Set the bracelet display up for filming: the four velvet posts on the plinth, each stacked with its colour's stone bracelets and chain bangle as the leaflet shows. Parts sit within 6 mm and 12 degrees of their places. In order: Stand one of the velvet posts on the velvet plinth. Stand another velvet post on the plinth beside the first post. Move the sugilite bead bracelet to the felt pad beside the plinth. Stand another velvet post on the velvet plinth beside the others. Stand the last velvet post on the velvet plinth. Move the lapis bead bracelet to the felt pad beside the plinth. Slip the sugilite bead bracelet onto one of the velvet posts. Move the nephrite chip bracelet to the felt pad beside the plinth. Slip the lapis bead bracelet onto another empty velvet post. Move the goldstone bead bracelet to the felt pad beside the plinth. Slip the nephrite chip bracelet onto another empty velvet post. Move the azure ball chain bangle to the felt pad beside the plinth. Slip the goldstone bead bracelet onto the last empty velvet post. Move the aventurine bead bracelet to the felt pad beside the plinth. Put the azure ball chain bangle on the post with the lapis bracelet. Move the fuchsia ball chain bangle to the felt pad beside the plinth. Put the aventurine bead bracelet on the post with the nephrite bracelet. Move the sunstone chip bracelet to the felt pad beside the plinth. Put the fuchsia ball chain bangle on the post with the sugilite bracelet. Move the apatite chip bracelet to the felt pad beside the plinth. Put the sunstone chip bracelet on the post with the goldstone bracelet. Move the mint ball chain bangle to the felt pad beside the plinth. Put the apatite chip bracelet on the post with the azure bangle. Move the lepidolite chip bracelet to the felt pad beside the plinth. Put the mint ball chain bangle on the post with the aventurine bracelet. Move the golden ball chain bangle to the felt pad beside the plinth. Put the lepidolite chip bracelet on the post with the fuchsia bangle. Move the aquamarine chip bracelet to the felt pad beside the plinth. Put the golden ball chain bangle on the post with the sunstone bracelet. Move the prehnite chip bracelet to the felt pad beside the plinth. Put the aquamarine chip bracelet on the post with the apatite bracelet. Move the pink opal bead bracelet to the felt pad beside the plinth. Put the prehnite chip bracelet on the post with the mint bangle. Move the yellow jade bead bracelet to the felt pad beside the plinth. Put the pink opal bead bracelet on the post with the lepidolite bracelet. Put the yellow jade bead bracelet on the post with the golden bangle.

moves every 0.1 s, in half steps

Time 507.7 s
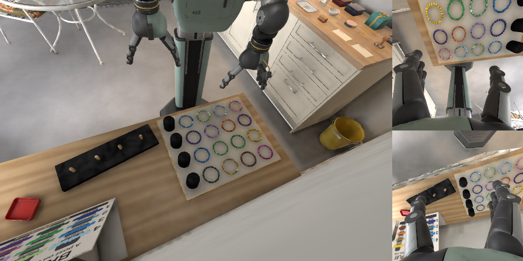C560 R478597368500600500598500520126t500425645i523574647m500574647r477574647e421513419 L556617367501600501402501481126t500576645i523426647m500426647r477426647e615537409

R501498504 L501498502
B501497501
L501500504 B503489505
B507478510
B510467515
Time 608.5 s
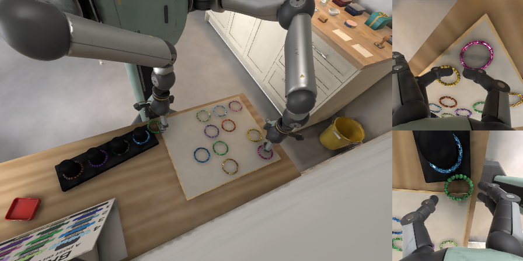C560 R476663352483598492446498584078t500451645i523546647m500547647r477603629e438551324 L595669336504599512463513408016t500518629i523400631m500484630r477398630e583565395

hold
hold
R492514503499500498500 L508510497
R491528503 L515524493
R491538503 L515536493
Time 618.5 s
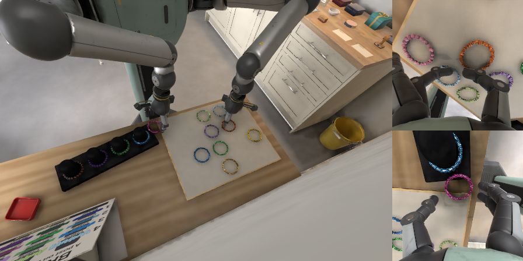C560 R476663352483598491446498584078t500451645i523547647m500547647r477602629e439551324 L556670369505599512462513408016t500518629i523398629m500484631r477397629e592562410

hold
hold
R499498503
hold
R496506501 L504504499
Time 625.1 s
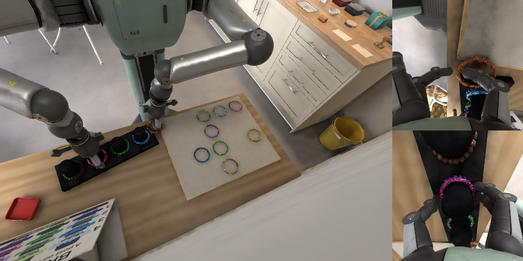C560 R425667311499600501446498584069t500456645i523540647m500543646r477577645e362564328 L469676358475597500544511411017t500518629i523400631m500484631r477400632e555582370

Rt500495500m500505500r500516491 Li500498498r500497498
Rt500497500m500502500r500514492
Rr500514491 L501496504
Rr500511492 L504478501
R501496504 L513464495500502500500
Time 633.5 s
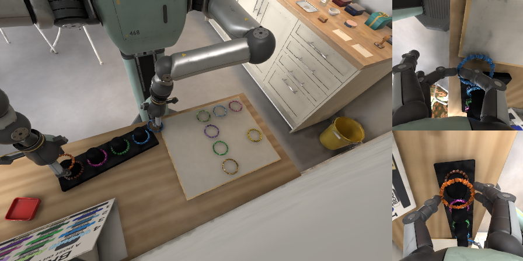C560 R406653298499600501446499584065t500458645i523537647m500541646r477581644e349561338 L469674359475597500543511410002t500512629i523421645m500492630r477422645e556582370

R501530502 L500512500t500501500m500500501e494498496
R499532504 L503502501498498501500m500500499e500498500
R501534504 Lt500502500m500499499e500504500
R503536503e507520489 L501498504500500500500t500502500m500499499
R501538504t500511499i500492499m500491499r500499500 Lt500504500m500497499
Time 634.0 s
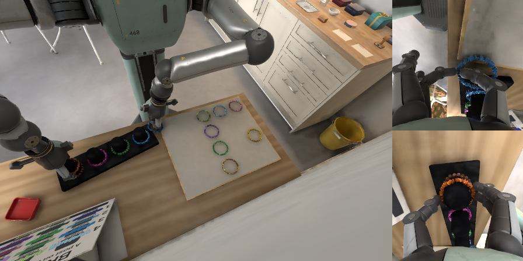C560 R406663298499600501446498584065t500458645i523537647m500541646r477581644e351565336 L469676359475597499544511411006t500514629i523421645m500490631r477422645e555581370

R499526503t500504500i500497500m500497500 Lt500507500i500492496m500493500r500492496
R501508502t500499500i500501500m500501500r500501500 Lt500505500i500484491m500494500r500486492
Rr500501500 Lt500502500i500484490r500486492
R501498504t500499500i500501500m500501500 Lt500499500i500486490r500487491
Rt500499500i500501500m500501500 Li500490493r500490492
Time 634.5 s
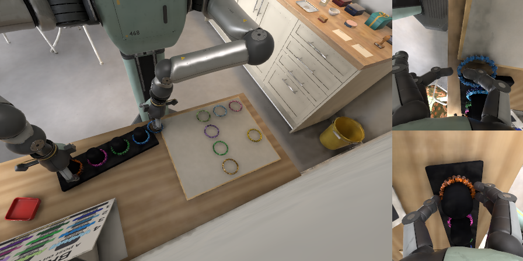C560 R406667298499600501446499584069t500456645i523539647m500543646r477581644e351567336 L469676359475597499544511411017t500519629i523405635m500484630r477407636e555581370

Rt500497500i500503500m500503500 L501500502r500491493
Rt500494500i500508500m500505500r500507496 Li500497497r500495496
Rt500496500r500512493 Li500499499r500497498
Rt500498500m500502500r500516489
Rr500513490 L501496502i500499499r500499499
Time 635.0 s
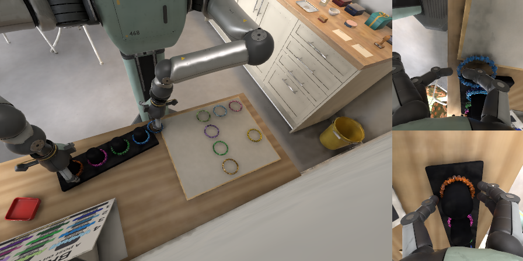C560 R406667298499600501447499584077t500451645i523546647m500547647r477592638e351567336 L469676358475597499544511411016t500518629i523398630m500484630r477398629e555582370

Rr500509493 L505480502
R501494504r500506495 L513464500500502500500
R510478509 L532470493499508498500
R521464518r500501499 L551486489501514496500
R546456537497500503500r500503497 L573494484502522495500
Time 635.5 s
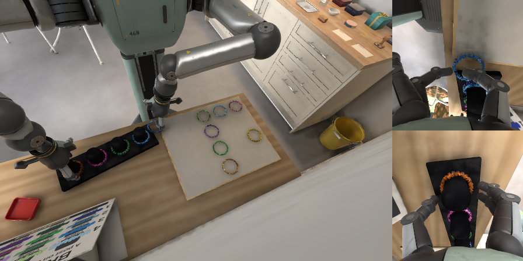C560 R408663300499600501447499584077t500452645i523547647m500547647r477600632e351566336 L475670357476597501539510408016t500518629i523398629m500484630r477398629e560577373

R571454554498500505500 L584496480504528492500
R582456561498500505500e557458468 L587498481504528492500
R580458561498500505500e567450469 L584496480502528493500
R581462563496500506500 L582498481502528493500
R584468567498500505500 L580496481501528491500
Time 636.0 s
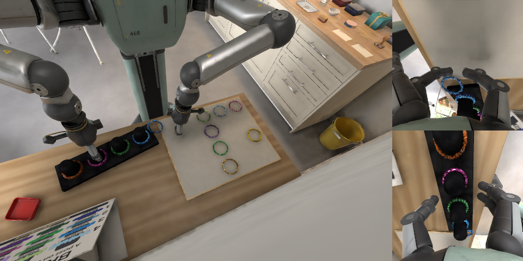C560 R429651315494600497447499584077t500452645i523547647m500547647r477600631e366554329 L498670351484598509514511402016t500518629i523398629m500484630r477398629e568571379

R584482567498500505500 L580498481501526491500
R586490566498500505500 L582498481501526491500e508476510
R591496568498500505500e628458478 L584498480499528492500e508474512
R589498569497500503500e633454493 L583498482499528492500e506478511
R586506568497500503500e632472497 L583498482499528492500
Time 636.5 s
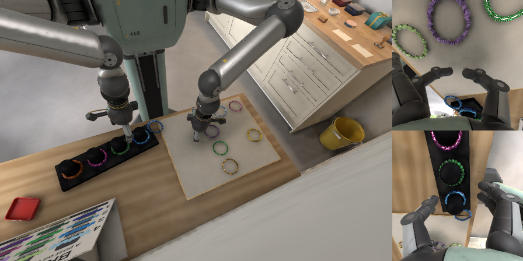C560 R452649333488599494447499585077t500452645i523547647m500547647r477600631e397543322 L520670345494599513489512401016t500518629i523398629m500484630r477398629e571565382

R586518566497500503500e634498497 L583496482499528492500
R581536563498500505500e635520499 L580496481499526492500
R572548558498498505500e626534504 L575498483497524492500
R560550547497498503500e606538508 L563498485497522492500
R546542537498500501500e580534511 L549498490498518494500
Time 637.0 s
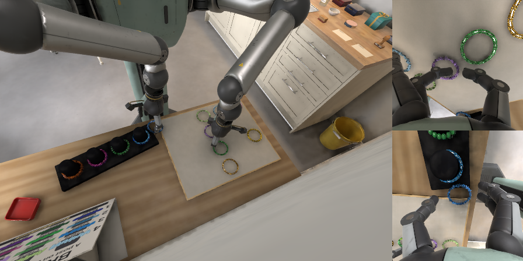C560 R473659349484598492446498584077t500452645i523547647m500547647r477600631e433548323 L541670340503599512467513407016t500518629i523398629m500484630r477398629e573561385

R525526523 L528498495499510496500
R507510508500500500500 L508496499
L500496500
L498498501
hold
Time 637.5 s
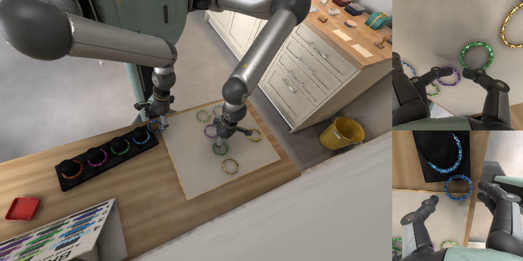C560 R476663352483598492446498584077t500452645i523547647m500547647r477600631e439551324 L545669339505599512463513408016t500518629i523398629m500484630r477398629e574560386

hold
R499498503
hold
L496498501
hold
L496498501
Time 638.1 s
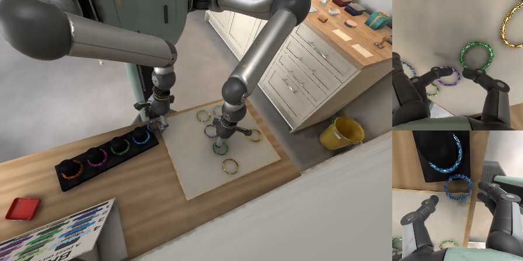C560 R476663352483598492446498584077t500452645i523547647m500547647r477600631e439551324 L545669339505599512463513408016t500518629i523398629m500484630r477398629e573560386

hold
hold
hold
R494512502499500498500 L508510497
R492528503501500496500 L515524493
R492538503 L515534493
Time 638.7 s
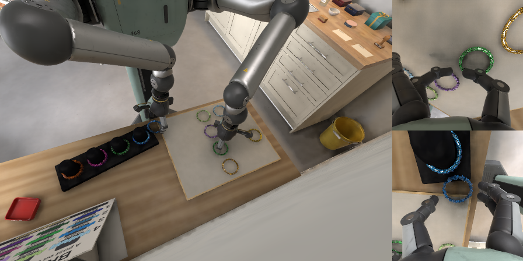C560 R475667352485598492446499584077t500452645i523547647m500547647r477600631e438553323 L547673338505599512463513408016t500518629i523398629m500484630r477398629e573562385

R494538500t500501500i500499500m500498500r500502498 L511536494t500498500m500501500
R496524501t500505500i500495500m500495500 L506524498t500495500m500505500
R499508503t500508500i500492500m500491500 L501510502
Rt500511500i500490500m500489500r500503497 Lm500505500
Rt500509500i500495500m500495500 Lt500497501m500505500
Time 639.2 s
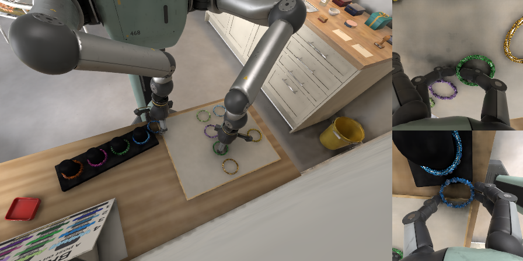C560 R475671352485599492446499584066t500457645i523539647m500541647r477599632e440557322 L548677337505599512463513408006t500513628i523398629m500489630r477398629e573565384

Rt500498500i500495500m500501500 Lm500505500
R498500501t500503500i500498500m500497500r500503497 Lt500497501m500505500
Rt500508499i500494499m500492499r500501499 Lt500501500m500501499
Rt500514498i500491499m500488499r500498502 Lt500497498i500502502m500507495r500502502
Rt500514498i500490499r500495504 Lt500493495i500505504m500514490r500504504
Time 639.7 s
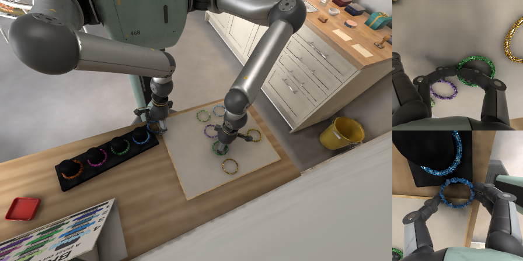C560 R475672352485599492446499584065t500458645i523538647m500541646r477597635e439557322 L548677337505599511463512408002t500512628i523399630m500492630r477398630e573565384

Rt500515498i500490499m500488499r500494504 Lt500489493i500506505m500518488r500506505
Rr500494504 Li500506505r500506505
Rr500495503 Lt500489493i500506505m500518488r500506505
Rr500493504 Li500507505r500506505
R496500501 Li500507504r500507505
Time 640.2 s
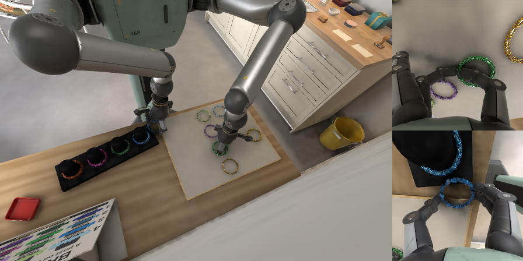C560 R475672352485599492446499584065t500458645i523538647m500541646r477587641e439557322 L548677337505599511463512408001t500512628i523408638m500492630r477407637e573565384

Rr500493504 Li500507504
Li500507504
Rr500495502 Li500507504r500504502
Li500507504r500504502
Li500507503r500504502
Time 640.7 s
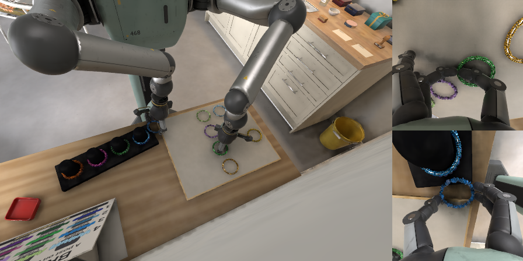C560 R475672352485599492446499584065t500458645i523538647m500541646r477579644e439557322 L548677337505599512463513408001t500512628i523416642m500493630r477414642e573565384

Rr500498501 Li500506503r500505502
hold
Lr500505503
L495496504r500506503
L487480505500498500500
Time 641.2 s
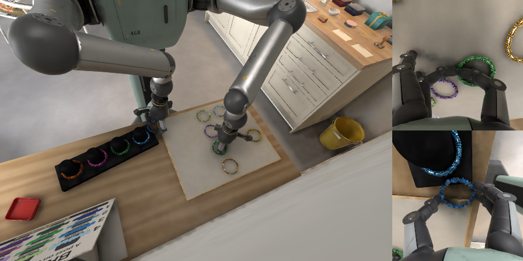C560 R475672352485599492446499584065t500458645i523538647m500541646r477578645e439557322 L548677337505599512463513408001t500512628i523420644m500493630r477419644e573565384

L471468508501494502500r500503501
L438470517500482506500t500488492r500502501
R498496501 L408480527501472508500
R501484502 L396488531501468508500
R503470503501498497500 L393490532501466510500
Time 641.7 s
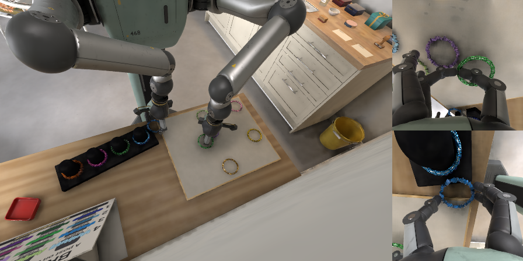C560 R475669352485599492446499584065t500458645i523538647m500541646r477578645e439556322 L528671343497599513483512402001t500511628i523422645m500493630r477423645e573565383

R501456502503498497500 L396490531501466510500e490512489
R495444498504496494500 L393492532501466510500
R489434491509490489500 L395494532499466511500
R482432483513486483500e396458493 L392498530499466511500
R471446472513486483500e378474489 L392500530499466509500
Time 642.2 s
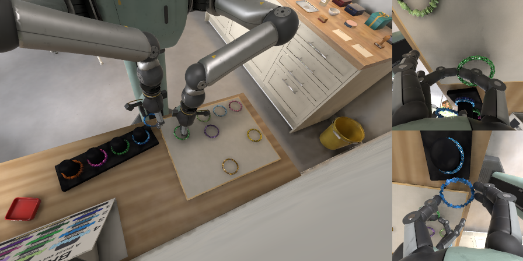C560 R473653349496600499439499579065t500458645i523538647m500541646r477578645e422546321 L499670351484598509514512402001t500511628i523422645m500493630r477423646e569570380

R464462462513486483500e375496492 L394500530499466509500
R461478458514486485500 L395500532497466510500
R462490458513488487500 L399498532497468510500
R466502463509492490500 L413498530496472508500
R471508470508494493500 L432498523498478505500
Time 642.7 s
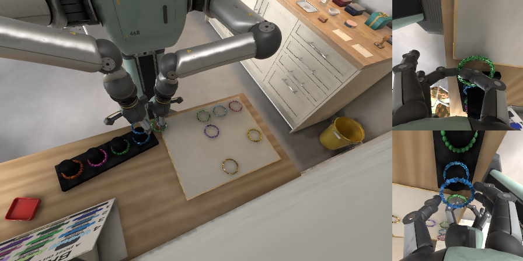C560 R463650338508599510431499572065t500458645i523538647m500541646r477578645e392549320 L472670359476597501541511409001t500511628i523422645m500493630r477423646e559577372

R483508480505496496500 L462500513499488504500
L487500506499496503500
hold
R501498504
R499498503
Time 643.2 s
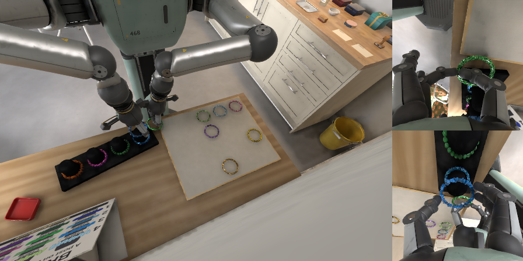C560 R462651336509599511430498571065t500458645i523538647m500541646r477578645e387551321 L469670359475597499544511411001t500511628i523422645m500493630r477423646e556579371

L499498503
R501502502 L499502503
R501516504498500501500 L500522500
R504530505497500503500 L501536497t500491494m500513492
R504536505497500503500 L501526497t500497498m500504498
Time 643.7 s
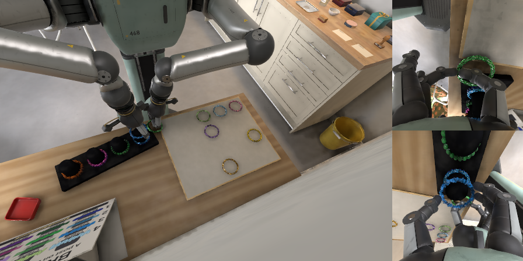C560 R462656336508599510430498571065t500458645i523538647m500541646r477578645e389552320 L469675359475597500544511411001t500511628i523422645m500493630r477423646e556582370

R501536504e520516491 L503510501t500501500m500499500
R499540504e514518491
R499542504t500510499i500493499m500491499 Lt500502500m500499500
R499526503t500503500i500498500m500497500 Lt500502500m500499500
R501508502t500499500i500501500m500501500 Lt500504500m500497500
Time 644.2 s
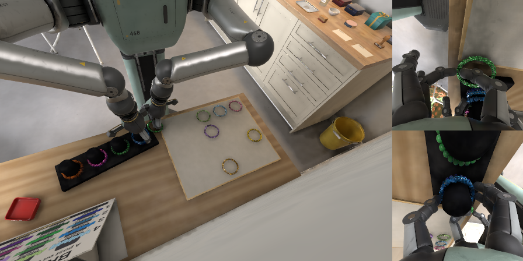C560 R462665336508599510430498571066t500457645i523539647m500541647r477578645e393557317 L469676359475597500543511411005t500513628i523422645m500491630r477423646e556583370

Lt500506500i500491495m500493500r500491495
Rt500499500i500501500m500501500 Lt500504500i500486492r500486492
Ri500501500m500501500 Li500486492r500486492
Rt500497500i500504500m500503500 Li500487492r500487491
Rt500494500i500508500m500505500r500509495 Li500490492r500489492
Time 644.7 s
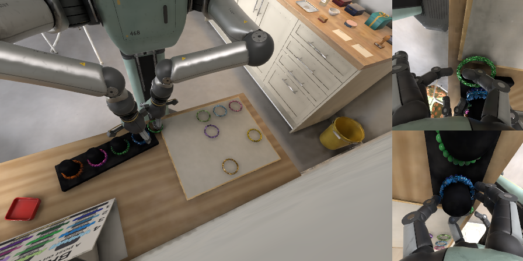C560 R462665336508599509430499571070t500455645i523541647m500543647r477578645e393558317 L469676359475597500543511411015t500518628i523406636m500485630r477408637e556583370

Rt500495500i500506500r500514492 Lt500500501i500492494r500491493
Rt500497500m500502500r500514492
R503498503r500513492 L503500503r500497497
Rr500510493 Li500496496r500498498
Rr500509493 Li500497497
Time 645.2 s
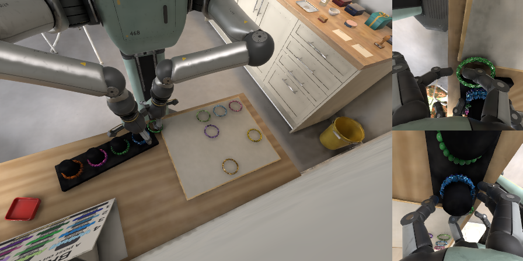C560 R462665336508599509430499571078t500451645i523546647m500547647r477598633e393558317 L469676359475597500544511411016t500518629i523400631m500484630r477398629e556583370

Li500497497
hold
L503486503
L507468502
L530466502501508497500e521468512
